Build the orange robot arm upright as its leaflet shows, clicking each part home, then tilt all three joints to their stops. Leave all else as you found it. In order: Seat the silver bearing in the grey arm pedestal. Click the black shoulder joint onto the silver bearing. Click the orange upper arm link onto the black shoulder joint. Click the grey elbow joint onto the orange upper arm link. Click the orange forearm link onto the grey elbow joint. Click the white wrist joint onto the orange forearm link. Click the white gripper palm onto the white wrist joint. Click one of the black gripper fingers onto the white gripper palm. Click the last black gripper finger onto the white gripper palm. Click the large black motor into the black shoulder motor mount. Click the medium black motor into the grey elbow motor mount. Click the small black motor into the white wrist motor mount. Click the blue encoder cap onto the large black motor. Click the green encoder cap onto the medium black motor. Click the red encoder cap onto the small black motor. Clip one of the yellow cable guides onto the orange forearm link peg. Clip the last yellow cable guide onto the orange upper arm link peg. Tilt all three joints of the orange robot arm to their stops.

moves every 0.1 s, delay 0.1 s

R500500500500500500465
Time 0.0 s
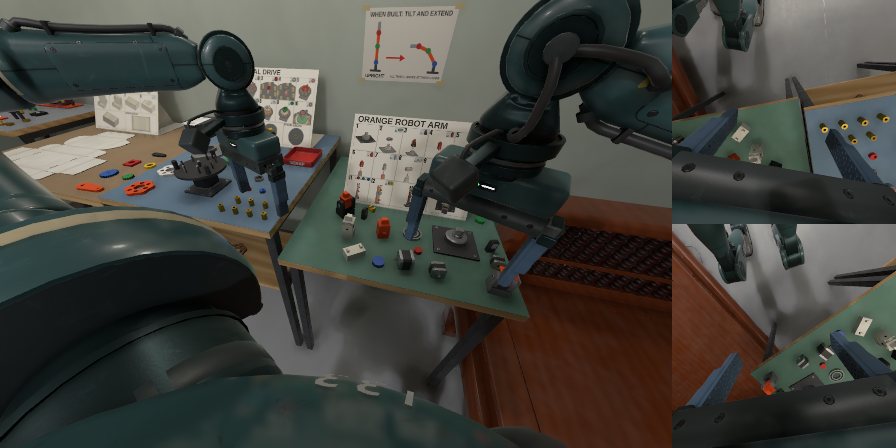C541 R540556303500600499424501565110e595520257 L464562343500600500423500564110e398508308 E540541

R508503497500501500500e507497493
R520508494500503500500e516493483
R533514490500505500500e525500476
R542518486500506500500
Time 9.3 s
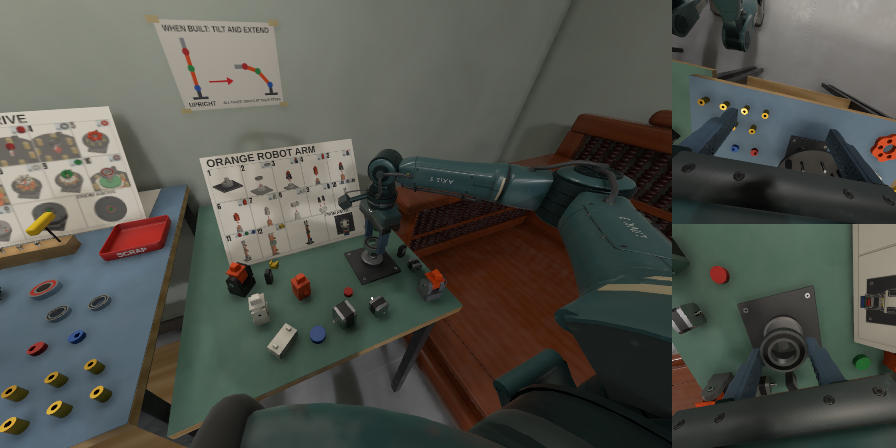C538 R526603362500600499463501593054e591543325 L385563252500600500408500462110e385509177 E478538

R501510499
R500510500
R500511500
R500511500
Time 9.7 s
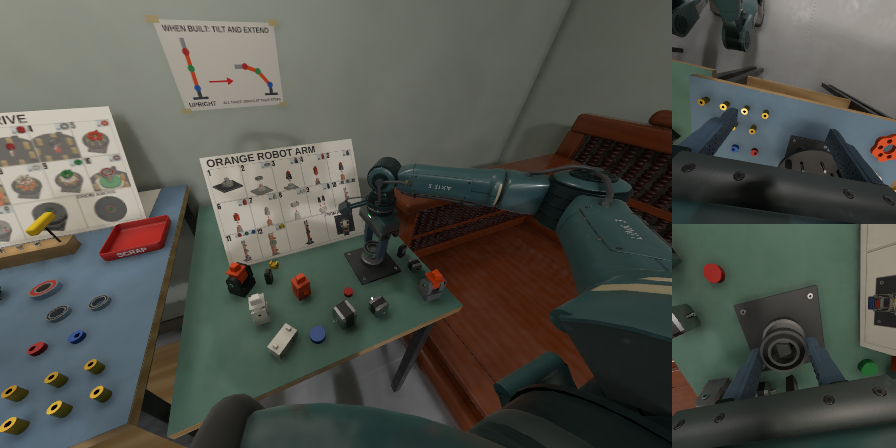C538 R527608362501600499463501593054e591545325 L385563252500600500408500462110e385509177 E478538

R500511500
R500510500
R500507500
R500504500
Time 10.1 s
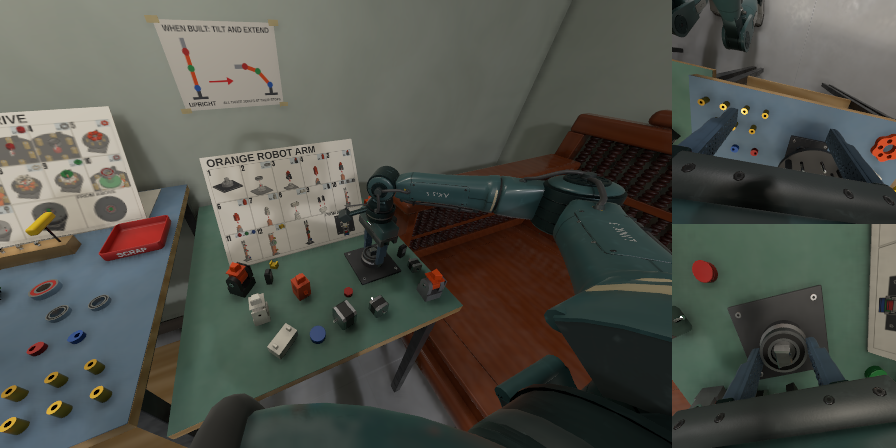C538 R527613361501600499463501593054e591546325 L385563252500600500408500462110e385509177 E478538

R500501500
R500499500
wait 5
R500499499
hold
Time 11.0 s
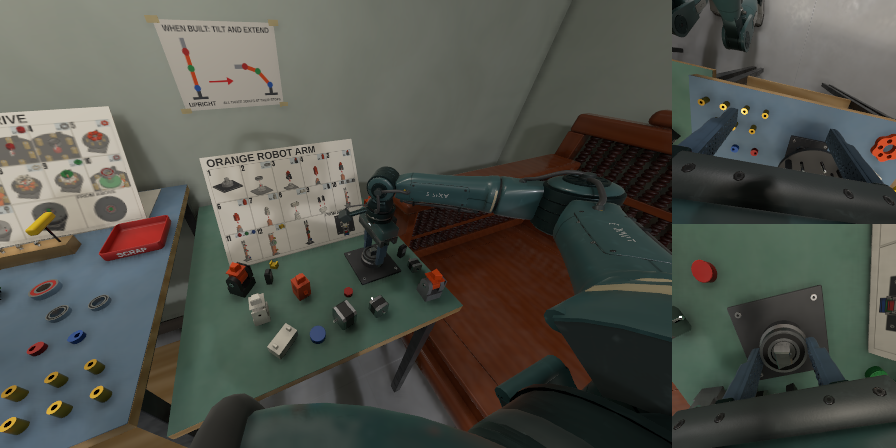C538 R527613361501600499463501593054e591547325 L385563252500600500408500462110e385509177 E478538

hold
R500500500500500500512
hold
hold
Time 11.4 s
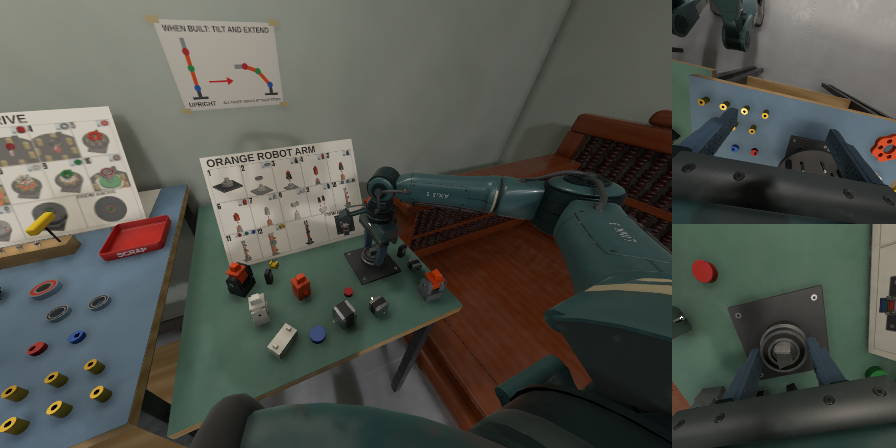C538 R527612361500600500463501593059e591547324 L385563252500600500408500462110e385509177 E478538

hold
R500498500
R500486500
R496474499500499500500
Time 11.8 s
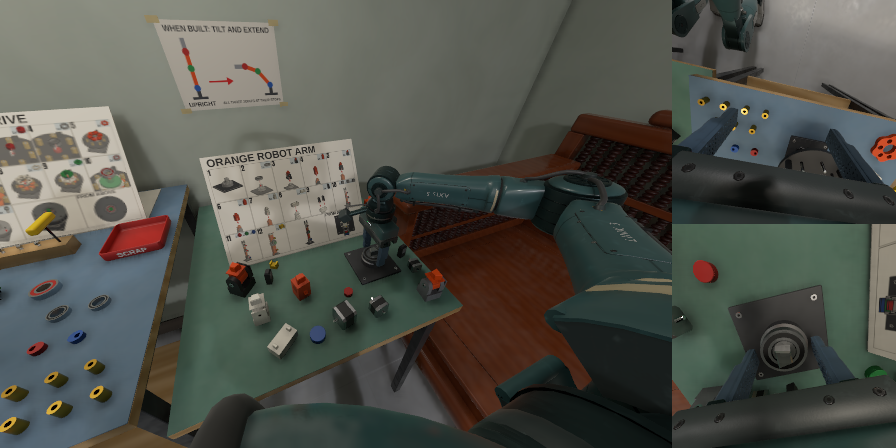C538 R527611361501600499463501593066e591546324 L385563252500600500408500462110e385509177 E478538

R480473495500494500500e487489508
R464479491500489500497e475489514
R454486488500486499500
R449491487500485500500
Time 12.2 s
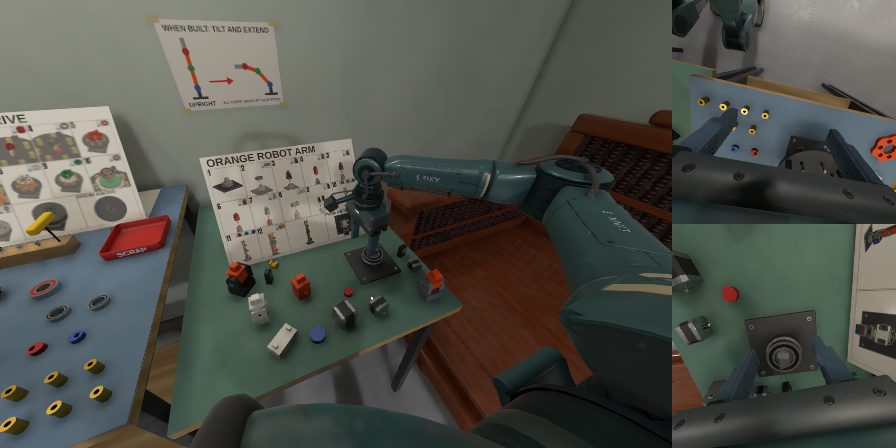C538 R516601359501600500452501588063e586542328 L385562252500600500408499462110e385509177 E478538

R448494487500485500500
R448494487500485500500
R448493487500484500500
R447493487500484500500
